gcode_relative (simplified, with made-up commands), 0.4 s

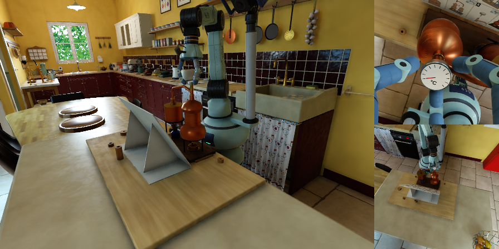R 329 216 359, 10 10 -99, -16 -98 -11, 43, tips 0 -31 146, 25 14 146, -25 14 147. Base. Camera 815 935 477, -50 -79 -34, -84 55 -4

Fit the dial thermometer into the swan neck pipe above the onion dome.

G91 G1 X0.0 Y0.0 Z4.4 A0.0 B0.0 C0.0 S50.4
M100 (thumb) 0.0 1.7 0.0
M100 (middle) 1.1 -0.4 0.9
